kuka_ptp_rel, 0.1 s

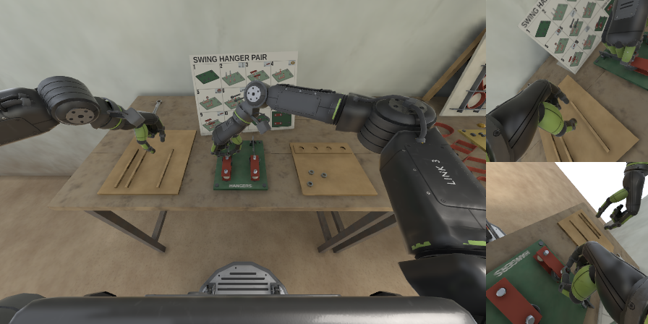R joints 93 16 -96 76 122 -60 -54, 476 55 49, 1 -1 -100, -25 97 -1, 5, tips 18 32 106, 18 60 108, 7 44 64, -10 41 58, -22 41 52. L joints 124 69 -119 119 79 -57 40, 466 267 114, 0 0 -100, -97 26 0, 22, tips 15 -21 124, 15 -72 125, 7 -44 74, -10 -40 66, -21 -39 59. Torso joints 328. Base. Head 0 50. Camera 100 2 462, 64 0 -77, 0 -100 0

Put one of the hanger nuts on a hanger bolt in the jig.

R: PTP_REL {A1 -0.12, A2 -0.17, A3 -0.02, A4 -0.14, A5 -0.08, A6 0.08, A7 0.00}
R: GRIP(0.0)
L: GRIP(21.3)
